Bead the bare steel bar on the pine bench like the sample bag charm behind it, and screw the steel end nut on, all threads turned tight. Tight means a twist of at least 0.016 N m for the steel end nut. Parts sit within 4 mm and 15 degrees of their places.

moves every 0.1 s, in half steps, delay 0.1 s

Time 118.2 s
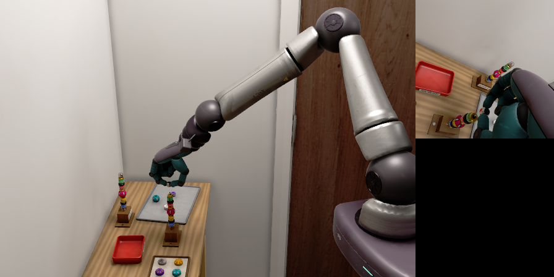C525 R471670543500600500406500533003t517533607i518558608m506543569r490541561l479540555e570568535

R504512499
R504512500
R502510499
R502510499
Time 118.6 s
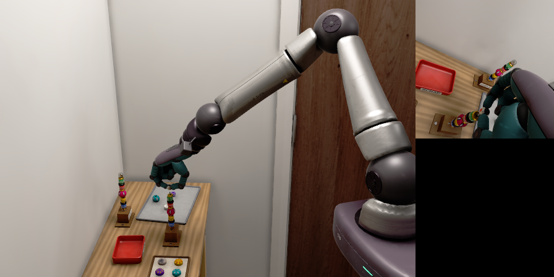C525 R471672543500600499406500533003t517533607i518558608m506543569r490541561l479540555e570568536

R501508497
R502506499
R502504499
R502504499
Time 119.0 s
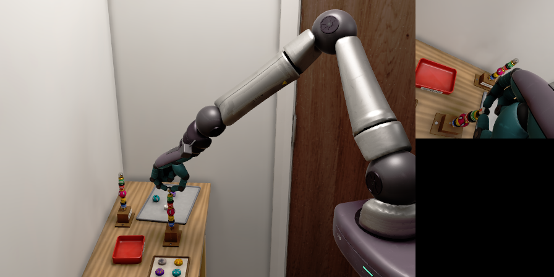C525 R471674543500600499406500533003t517533607i518558608m506543569r490541561l479540555e569569536

hold
R501502497
R501502497
R501502497
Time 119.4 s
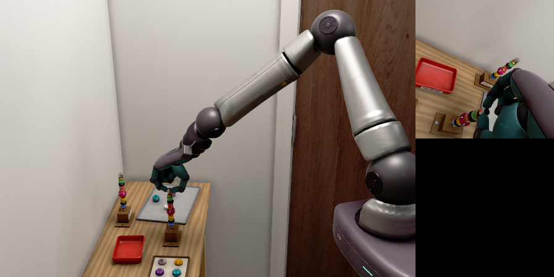C525 R471675543500600499406500533003t517533607i518558608m506543569r490541561l479540555e568569536

R504504499
hold
hold
R502498499
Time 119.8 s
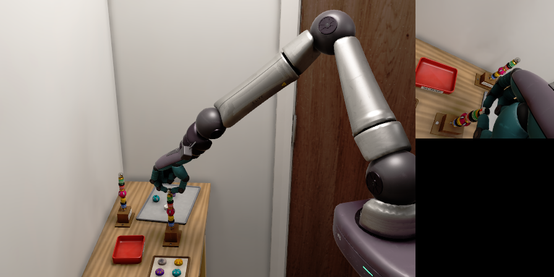C525 R471675543500600499406500533002t517533606i518558608m506543569r490541561l479540555e568569535

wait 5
Ri500498499m500500501r500500501l500500501
Rt500499500i500503500m500500502r500500502
Rt500498500i500505500m500500503r500500503l500500502
Rt497498500i503504500m500500503l500500502
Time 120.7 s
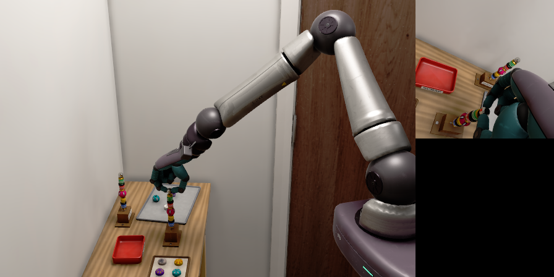C525 R471675543500600499406500533003t517533606i518559608m506543570r490541562l478540556e568569536

Rt494499500i507501500m500500503r500500502l500500502
Rt490501500i509497500r500500502l501500502
Rt491502500i508496500m500501502r500500502
Rt495503500i503495500r500500502l501500502
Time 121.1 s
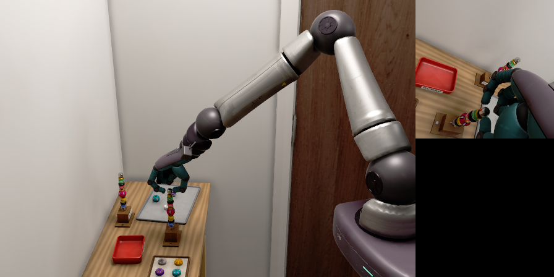C525 R471675543500600499406500533006t512532606i525562608m506543573r490541565l478540558e568569536

Rt501505499i499495499m500501502
Rt504506499i496494499r500500501
Rt505505500
Rr500500501
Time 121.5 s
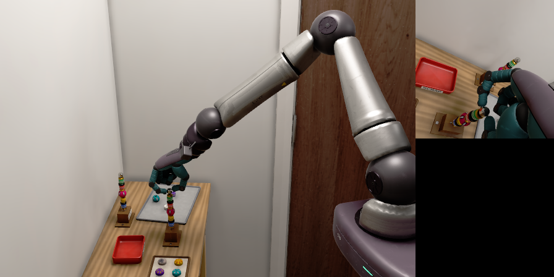C525 R471675543500600499406500533000t508536606i527556608m506544575r490541567l479540560e568569536

Rt504502500i498498499
Ri497498498
Rt505501498i496498498m500500501l500500501
Rt506501498i496498498
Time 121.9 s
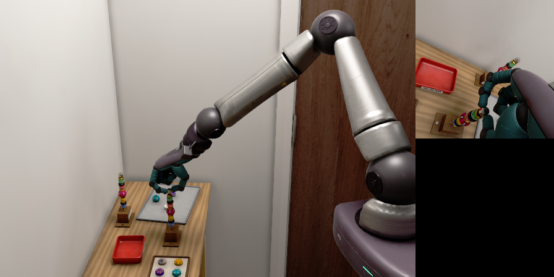C525 R471675543500600499406500533000t510536607i525556609m506544575r490541568l479540560e568569536

Rt506501498i495498498
Rt505502498
Rt505502499
Rt502499500i499500500
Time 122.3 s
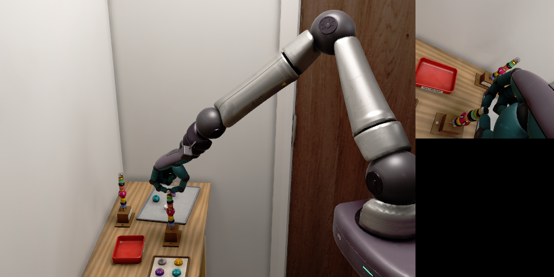C525 R471675543500600499406500533002t516534606i519558608m506544576r490541568l479540561e568569536

Rt501498500i499503500
Rt501497500i499505500
Rt499498500i500504500
Rt495499500i505501500
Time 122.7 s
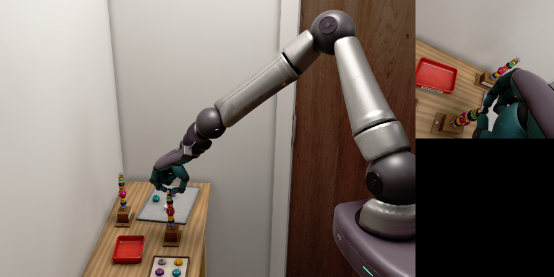C525 R471675543500600499406500533005t518532606i518561608m506544576r490541568l479540561e568569536

Rt491501500i509498500
Rt489502500i510496500
Rt493503500i506495500
Rt498504500i501495499
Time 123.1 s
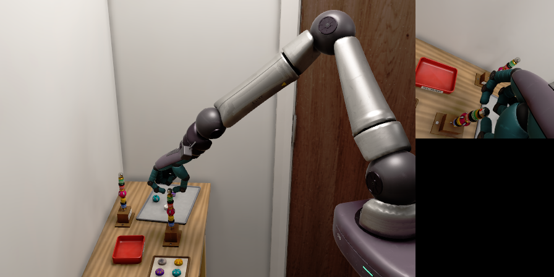C525 R471675543500600499406500533006t510532606i526561608m506544576r490541568l479540561e568569536

Rt502505499i497494498
Rt504506499i496495498
Rt504503499
hold
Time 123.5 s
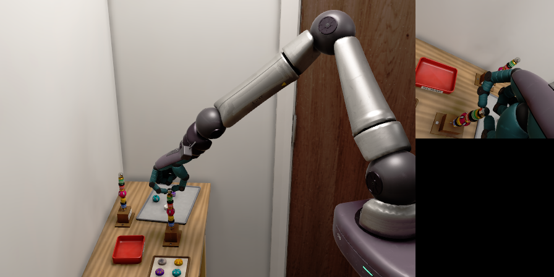C525 R471675543500600499406500533000t509536606i526555607m506544576r490541568l479540561e568569536

Rt504502499i497498499
Rt505501499i496498499
Rt506501499i496499499
Rt506502499i496498499
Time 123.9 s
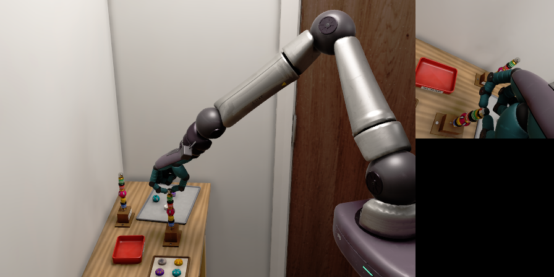C525 R471675543500600499406500533000t511535607i524556608m506544576r490541568l479540561e568569536

Rt505503498i496498498
Rt504503498
Rt504503498
Rt502499500i499501500
